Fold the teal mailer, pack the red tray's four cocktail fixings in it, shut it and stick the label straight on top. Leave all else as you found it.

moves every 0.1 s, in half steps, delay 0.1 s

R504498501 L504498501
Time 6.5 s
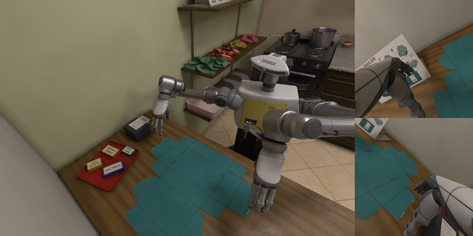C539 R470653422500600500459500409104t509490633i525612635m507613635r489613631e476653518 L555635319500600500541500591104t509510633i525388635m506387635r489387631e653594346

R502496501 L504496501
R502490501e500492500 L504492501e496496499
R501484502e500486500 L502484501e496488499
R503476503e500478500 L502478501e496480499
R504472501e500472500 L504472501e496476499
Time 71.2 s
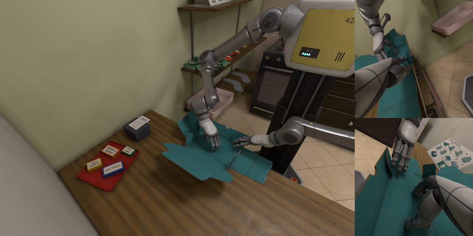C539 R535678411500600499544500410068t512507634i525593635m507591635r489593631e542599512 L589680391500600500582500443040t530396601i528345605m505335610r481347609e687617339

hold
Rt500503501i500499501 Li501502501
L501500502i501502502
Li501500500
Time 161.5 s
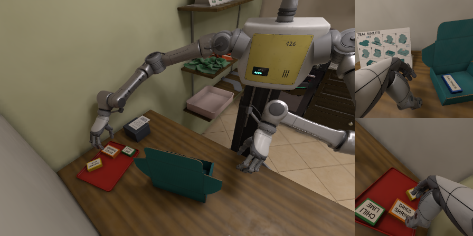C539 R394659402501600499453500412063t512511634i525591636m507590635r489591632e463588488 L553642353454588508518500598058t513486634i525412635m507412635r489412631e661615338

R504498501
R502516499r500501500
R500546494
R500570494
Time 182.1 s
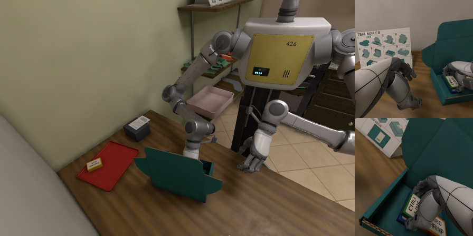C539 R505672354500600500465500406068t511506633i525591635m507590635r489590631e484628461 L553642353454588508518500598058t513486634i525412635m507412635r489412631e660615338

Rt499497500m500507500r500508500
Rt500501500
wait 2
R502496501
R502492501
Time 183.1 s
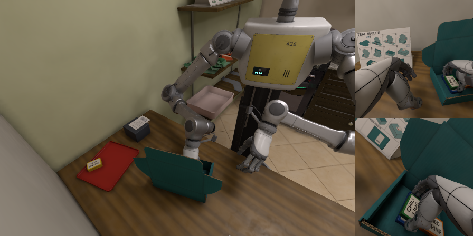C539 R504668354500600500465500406076t511504633i525597635m507597635r489598631e482626461 L553642353454588508518500598058t513486634i525412635m507412635r489412631e660615338

R488426507
R468432518500502500500
R441450528500504500500
R417472540500504500500e462452551
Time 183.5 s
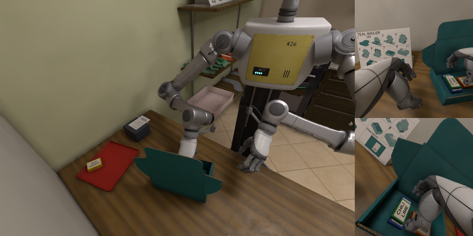C539 R500654356500600500464500407076t511505633i525597635m507597635r489598631e477619463 L553643353454588508518500598058t513486634i525412635m507412635r489412631e660615338

R405486547500506500500e463446562
R398490549500506500500e469446564
R398492547500506500500
R399494545499508502500
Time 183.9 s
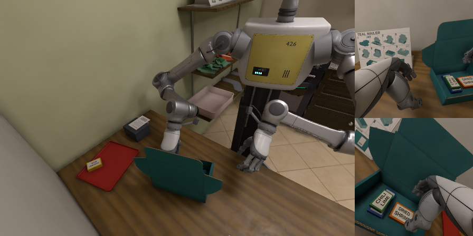C539 R480652365501600500461500408076t511505633i525597635m507597635r489598631e470608477 L553642353454588508518500598058t513486634i525412635m507412635r489412631e660615338

R399494545499512502500
R399494545500516500500
R398496543500520500500
R396498540501524502500
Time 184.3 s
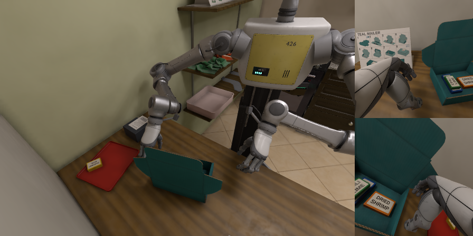C539 R458651374501600500452500412076t511505633i525597635m507597635r489598631e467601486 L553642353454588508518500598058t513486634i525412635m507412635r489412631e661615338

R395500536501526502500
R395502525499526502500
R393506516499524502500
R392508505499522502500
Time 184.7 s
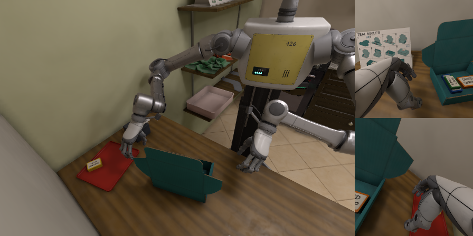C539 R436652380501600500438500422076t511505633i525597635m507597635r489598631e467598488 L553642353454588508518500598058t513486634i525412635m507412635r489412631e661615338

R393510502501522502500e492500458
R392510497501524502500
R392510497499524502500
R392512497499522502500
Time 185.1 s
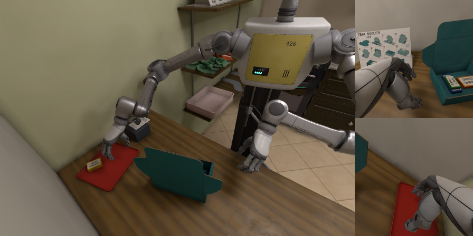C539 R413654380501600500426501433076t511505633i525597635m507597635r489598631e465598478 L553642353454588508518500598058t513486634i525412635m507412635r489412631e661615338

R392512497499522502500
R394512498499522502500
R399510497501522504500
R409508496501520504500
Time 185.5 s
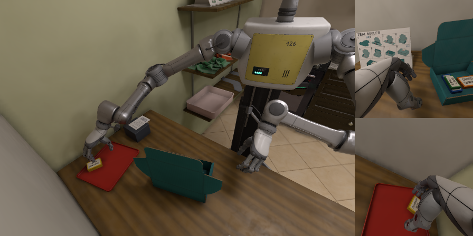C539 R390657380502600500416501445076t511505633i525597635m507597635r489598631e464599463 L553642353454588508518500598058t513486634i525412635m507412635r489412631e661615338

R437504496501514504500
R471500498
hold
hold
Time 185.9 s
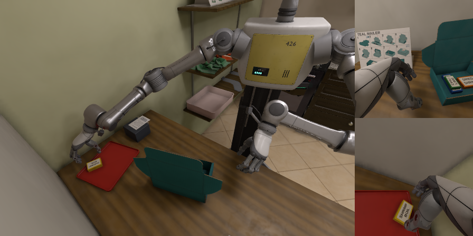C539 R379659379501600500412500452076t511505633i525597635m507597635r489598631e465598453 L553643353454588508518500598058t513486634i525412635m507412635r489412631e661615338

hold
hold
hold
R504494499
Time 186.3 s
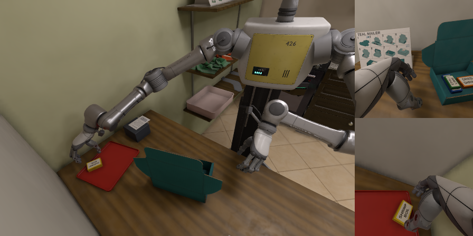C539 R379659379500600500412500452076t511505633i525597635m507597635r489598631e465598453 L553642353454588508518500598058t513486634i525412635m507412635r489412631e661615338

R506494500
hold
hold
hold
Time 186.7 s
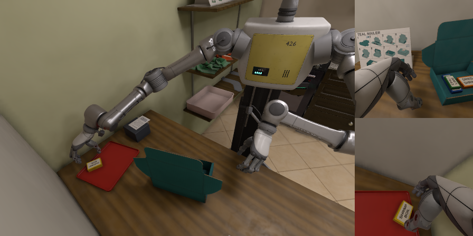C539 R379658379500600500412500452076t511505633i525597635m507597635r489598631e465598453 L553642353454588508518500598058t513486634i525412635m507412635r489412631e661615338

R501528504
R500560506t500498500i500502500m500502500r500502500
R502574507
R503564505500502500500
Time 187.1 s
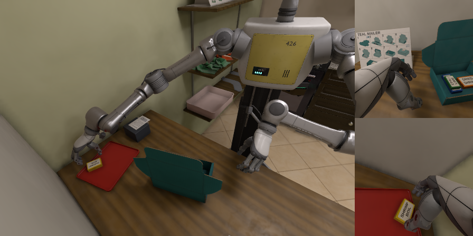C539 R379667380500600500412500452078t511504633i525598635m507598635r489599631e467602449 L553642353454588508518500598058t513486634i525412635m507412635r489412631e661615338

R503548503
R504534501
R503516503
hold
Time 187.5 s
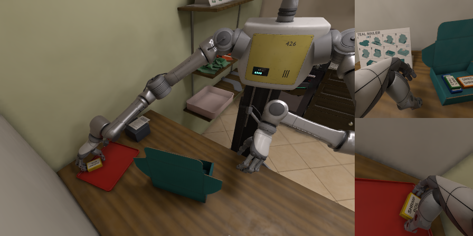C539 R378677380500600500412500453080t511503633i525599635m507599635r489600631e470604443 L553642353454588508518500598058t513486634i525412635m507412635r489412631e661615338

hold
hold
Rt501503500i500496500m500498500r500497501
R504498501t501507500i500493500m500495500r500494501
Ri500493500
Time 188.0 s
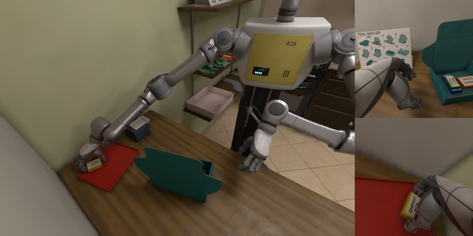C539 R378677380499600500412499453076t511505633i525596635m507598635r489599631e470604443 L553642353454588508518500598058t513486634i525412635m507412635r489412631e661615338

Rt501506500i500493500m500495500
Rt500501500i500498500m500495500r500495500
R505498504m500495500
R505492504t500502501i499498501m499500500r500495500
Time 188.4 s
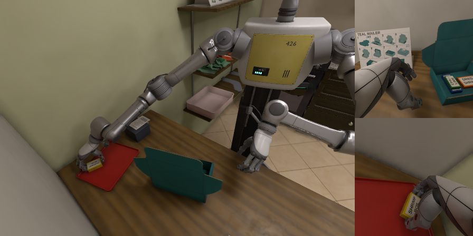C539 R378677380499600500412499453068t512508633i525592635m507592635r489596631e470604443 L553642353454588508518500598058t513486634i525412635m507412635r489412631e661615338

R506482502t501508501i499496501r499493500
R508460502t501513500i499494500m500499500r500492500
R514440502500498500500t501514499i500493499m500497499r500498500
R534432504500494500500t501513499e480484567
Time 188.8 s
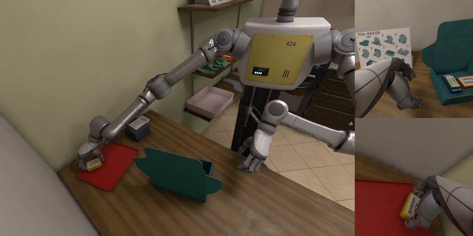C539 R378672379500600500412500453066t512509634i525591636m506592635r489591631e468603449 L553643353454588508518500598058t513486634i525412635m507412635r489412631e661615338

R558434503498488499500t500512499i500493500m500497500e481484584
R587448503499482498500t500512499
R610462503501478498500t500512499
R620472502501478498500t500512500
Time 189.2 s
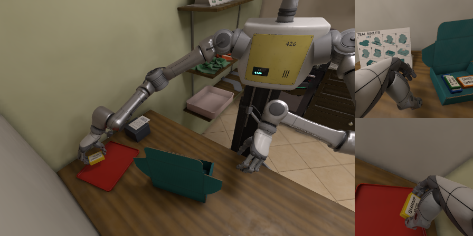C539 R391661380499600500417499445065t512510634i525591635m506592635r489592631e465601468 L553642353454588508518500598058t513486634i525412635m507412635r489412631e661615338

R623474501501476498500t500512500
R623476501499476498500t500512499
R620474502501476498500t500512499
R620474502501476498500t500512499
